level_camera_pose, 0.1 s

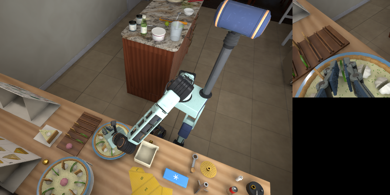R -212 906 472, -52 61 60, 75 0 66, 14. Base. Camera 979, 2 78 62, 100 -3 0
R447727368448561560575500566014 B500500500

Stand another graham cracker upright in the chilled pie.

R446724368448561559575500566014
